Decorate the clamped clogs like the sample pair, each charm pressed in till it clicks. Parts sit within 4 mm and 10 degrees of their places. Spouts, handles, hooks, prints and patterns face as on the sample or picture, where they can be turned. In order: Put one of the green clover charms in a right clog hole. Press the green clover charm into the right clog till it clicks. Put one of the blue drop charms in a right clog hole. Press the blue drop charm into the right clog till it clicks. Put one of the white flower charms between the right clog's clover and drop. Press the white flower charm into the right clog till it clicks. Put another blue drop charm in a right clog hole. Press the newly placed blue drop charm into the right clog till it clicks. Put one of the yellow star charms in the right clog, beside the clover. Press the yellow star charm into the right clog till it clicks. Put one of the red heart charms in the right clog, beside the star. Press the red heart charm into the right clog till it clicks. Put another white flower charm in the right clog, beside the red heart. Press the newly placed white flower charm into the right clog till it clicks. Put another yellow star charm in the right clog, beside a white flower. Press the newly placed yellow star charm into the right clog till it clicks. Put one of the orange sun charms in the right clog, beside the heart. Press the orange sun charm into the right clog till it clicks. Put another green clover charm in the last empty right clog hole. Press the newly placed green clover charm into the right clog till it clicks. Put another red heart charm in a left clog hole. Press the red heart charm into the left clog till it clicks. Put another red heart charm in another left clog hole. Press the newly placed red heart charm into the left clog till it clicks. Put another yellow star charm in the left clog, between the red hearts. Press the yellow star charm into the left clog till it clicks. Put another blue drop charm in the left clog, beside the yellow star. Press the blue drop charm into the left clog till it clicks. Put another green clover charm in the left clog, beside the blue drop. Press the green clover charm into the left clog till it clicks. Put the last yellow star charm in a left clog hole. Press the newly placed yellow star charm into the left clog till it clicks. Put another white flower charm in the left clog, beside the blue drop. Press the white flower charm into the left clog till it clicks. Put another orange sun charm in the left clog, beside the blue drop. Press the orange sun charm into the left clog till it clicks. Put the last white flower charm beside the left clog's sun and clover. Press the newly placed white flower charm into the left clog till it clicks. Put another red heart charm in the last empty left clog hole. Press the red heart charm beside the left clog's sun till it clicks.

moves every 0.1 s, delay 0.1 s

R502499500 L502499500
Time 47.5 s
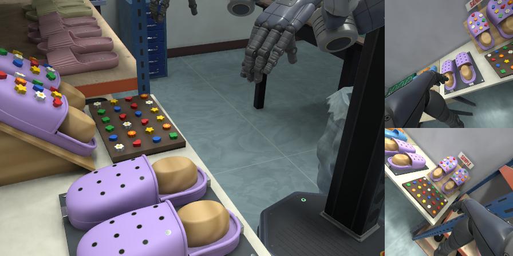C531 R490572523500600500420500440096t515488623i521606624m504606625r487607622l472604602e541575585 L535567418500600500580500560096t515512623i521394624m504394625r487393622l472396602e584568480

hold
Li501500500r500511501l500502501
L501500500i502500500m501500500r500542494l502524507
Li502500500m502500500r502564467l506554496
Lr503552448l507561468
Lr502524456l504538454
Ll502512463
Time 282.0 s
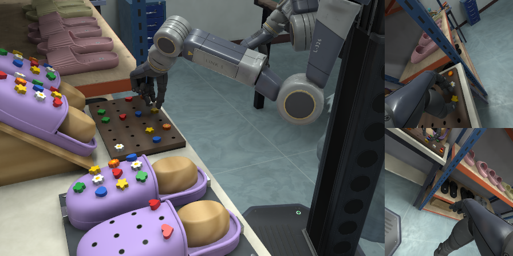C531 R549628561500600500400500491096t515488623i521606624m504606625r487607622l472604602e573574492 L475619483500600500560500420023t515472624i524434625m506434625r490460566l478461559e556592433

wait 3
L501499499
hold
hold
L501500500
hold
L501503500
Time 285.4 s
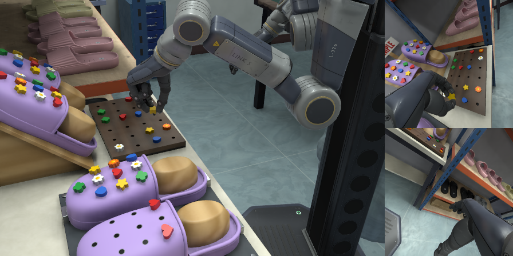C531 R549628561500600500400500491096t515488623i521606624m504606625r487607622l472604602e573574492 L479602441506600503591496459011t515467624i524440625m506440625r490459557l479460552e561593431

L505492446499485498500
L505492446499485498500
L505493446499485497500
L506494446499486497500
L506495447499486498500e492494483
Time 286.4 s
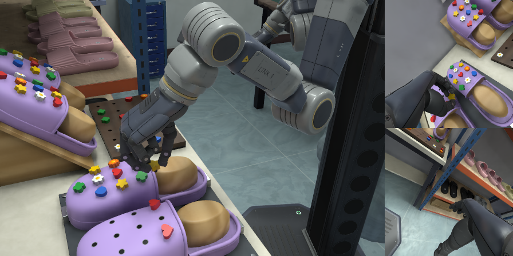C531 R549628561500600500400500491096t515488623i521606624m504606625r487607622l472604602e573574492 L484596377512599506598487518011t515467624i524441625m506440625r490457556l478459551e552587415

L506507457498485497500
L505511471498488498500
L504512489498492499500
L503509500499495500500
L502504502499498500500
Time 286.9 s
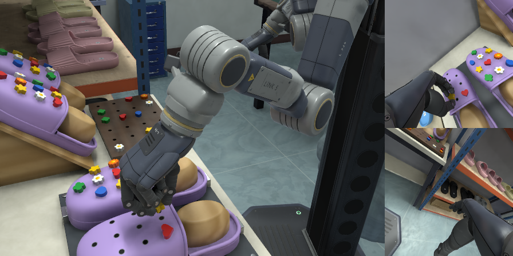C531 R549628561500600500400500491096t515488623i521606624m504606625r487607622l472604602e573574492 L486602364515599506592484536011t514467624i524441625m506440625r490457556l478459551e551585413

L501500502
hold
L500499501
L501501501t500493498m500504498l500499500
L502504502500501500500t500494499m500503499
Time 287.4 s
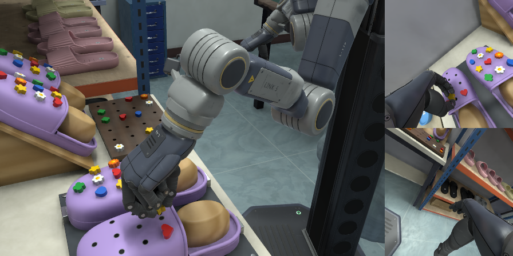C531 R549628561500600500400500491096t515488623i521606624m504606625r487607622l472604602e573574492 L486602364515599506592484537011t514467624i524441625m506440625r490457556l478459551e552586414

L502506502500502500500i499504499r500500501
L502505501t501494499i499503499l501501501
L502504501t501494499m500502499r500501502l501501502
L502504501
L501503501t500497499i500501499m500501499l500499500
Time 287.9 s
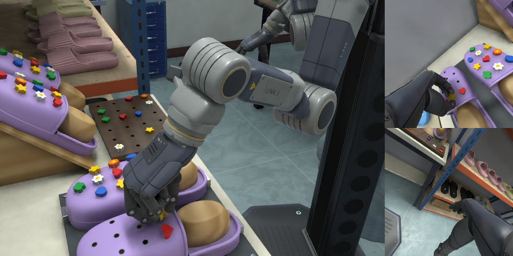C531 R550628561500600500400500491096t515488623i521606624m504606625r487607622l472604602e573574492 L487605364515599506592484535012t514468624i523441625m506440625r490458557l478459552e553587415

L501502501t499500500i500501500m500501500r500499499
Lt500502500i500499500m500499500
L501499501t500503500i500497500m500497500l500500499
L501498501t500504500i500496500m500496500
Li500496500m500496500
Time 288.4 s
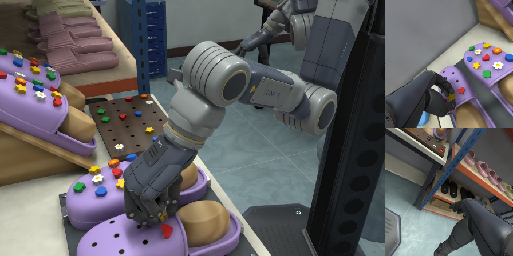C531 R549628561500600500400500491096t515488623i521606624m504606625r487607622l472604602e573574492 L487606364515599506592484535017t514470625i523439625m506438625r490457557l478458551e553587415

Lt501501500i500497500r500502503l500501501
Lr500501504l501503503
Lr500502506l501502506
Lr500500504
Lr500500503
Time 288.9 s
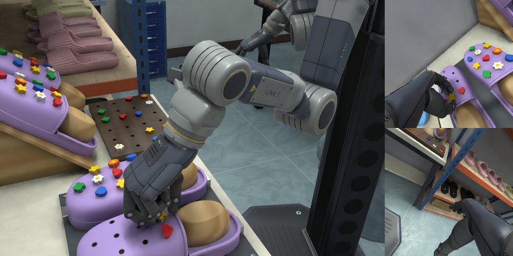C531 R550628561500600500400500491096t515488623i521606624m504606625r487607622l472604602e573574492 L487606364515599506592484535022t515472625i523435625m506435625r490459562l478461556e553587415

Lr500500502l500500502
L501499502r500500502
Ll500500502
Lr500501501
Lr500501501l501500501
L500498501
L499492500499500502500
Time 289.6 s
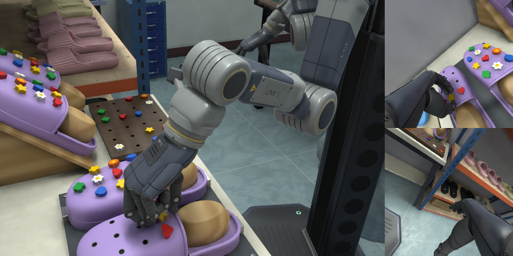C531 R550628561500600500400500491096t515488623i521606624m504606625r487607622l472604602e573574492 L487606365515599506592484535022t515472625i523435625m506435625r490460566l479461559e553587415

L496487499499500504500t500504500i500496500m500496500
L489490496498500505500m500495500
L484497494498500505500i500496500m500496500
L490505497499500503500
L499512500
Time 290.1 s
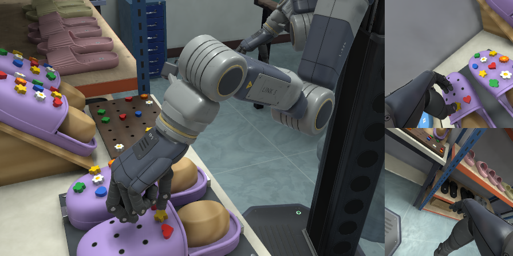C531 R550628561500600500400500491096t515488623i521606624m504606625r487607622l472604602e573574492 L481603362508600503593491536030t515476625i523431625m506430625r490460566l479461559e552586414

L504518502
L506524503
L505525502
L504525501501500499500
Lt501504502
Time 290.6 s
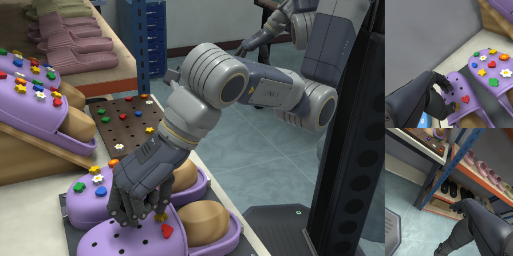C531 R550629562499600500400499491096t515488623i521606624m504606625r487607622l472604602e573574492 L482605363507600502593493536028t514473623i523430625m506430625r490460566l479461559e553587415

hold
L502521501t501505502
L500505500
L497487501t500501502i500504500m500504500
L495476508499498502500t500502501i500501500m500501500
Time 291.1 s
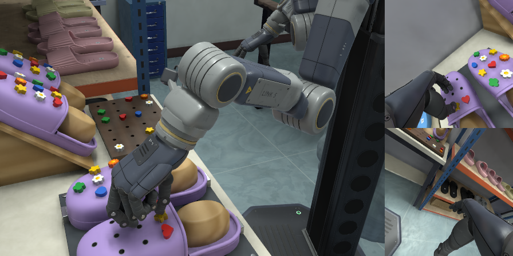C531 R550629561500600500400500491096t515488623i521606624m504606625r487607622l472604602e573574492 L482605363509600504593491536030t515475624i523430625m506430625r490460566l479461559e552587415

L496475521499497502500t500494499i500503500m500503500r500500499l500500499
L497486538499497501500t501488497i500505499m500505499r500500497l500500497
L495495550499496501500t500497499i500501500m500501500r500500501l500501500
L493501553499496501500t500496499i500502499m500502499r499500500l501500500
L492502553499496501500t499504502i500499501m500499501r500500502l500500502
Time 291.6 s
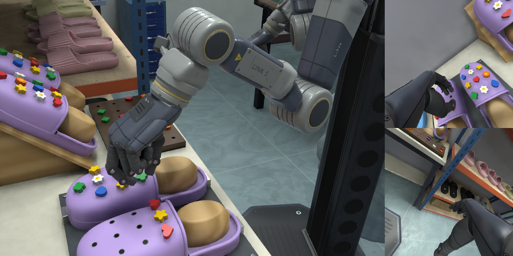C531 R550628561500600500400500491096t515488623i521606624m504606625r487607622l472604602e573574492 L478597383506600502590494542019t515469623i523435625m506435625r490460565l479461559e553589422

L493503553500496501500
L494504553500497501500t500503501
L494505553500497501500t500501500
L493505553500496501500
L493505553500496500500
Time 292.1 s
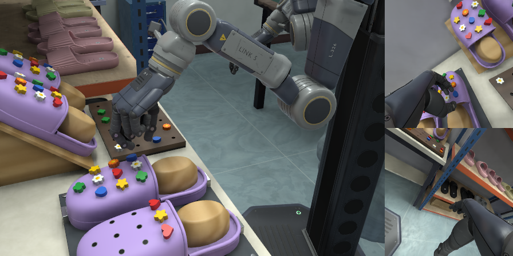C531 R550628561500600500400500491096t515488623i521606624m504606625r487607622l472604602e573574492 L474600409504600502588496548022t515471625i523434626m506434626r490460566l479461560e558592429

L494506553500497500500
L494507553499497501500
L494507553500496501500
L493507553500496501500
L493508552500496501500e484496505
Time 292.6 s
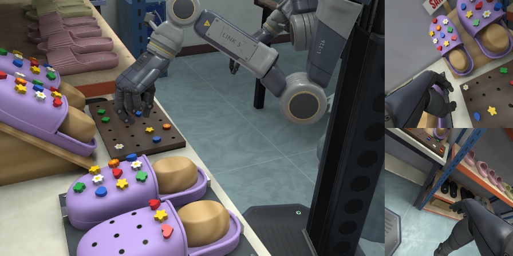C531 R550628561500600500400500491096t515488623i521606624m504606625r487607622l472604602e573574492 L470603438503600501584497554022t515472625i523434626m506434626r490460566l479461560e557592434

L493509552500496501500e482494506
L494510551500496501500
L494511552500497501500
L494513550500497501500
L496518542500496501500
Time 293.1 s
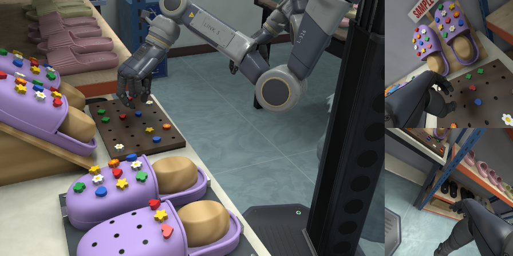C531 R549628561500600500400500491096t515488623i521606624m504606625r487607622l472604602e573574492 L466609467501600500580499560022t515472625i523434626m506434626r490460566l479461560e547589439

L497522531500496501500
L499519516
L500513504501499500500
L501507499
hold
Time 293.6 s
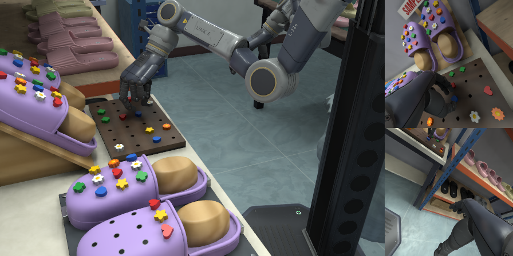C531 R549628561500600500400500491096t515488623i521606624m504606625r487607622l472604602e573574492 L465619478500600500577500564022t515472625i523435626m506434626r490460566l479461560e543586445

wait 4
L501500499
hold
hold
L500499499
hold
L501500500
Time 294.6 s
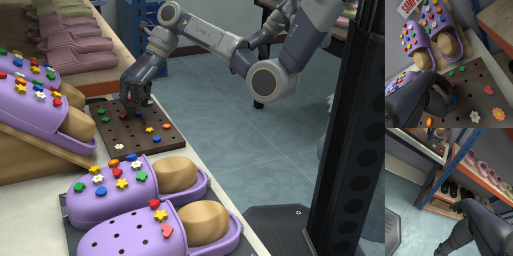C531 R549628561500600500400500491096t515488623i521606624m504606625r487607622l472604602e573574492 L464619478500600500577500564022t515472625i523435626m506434626r490460566l479461560e543587445

L501506500500499500500
L501512500500498500500t500495500i500506500m500505500
L501510500m500506500
L501506500t500495500i500507500m500506500
Li500506500m500506500
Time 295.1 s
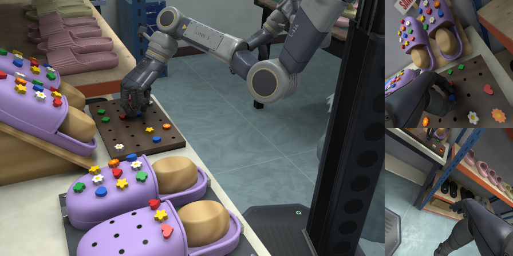C531 R549628561500600500400500491096t515488623i521606624m504606625r487607622l472604602e573574492 L464623478501600500576499565015t515468625i524439626m506438626r490460566l479461560e544587445

Lt500497499i500502499m500502499
Lt501492497i500503498m500503497r500500498l500500498
Lt501488496i499503498m500504497r500500497l501500497
Lt501489497
Lt500493498i499502499m500504499r500500497l501499497
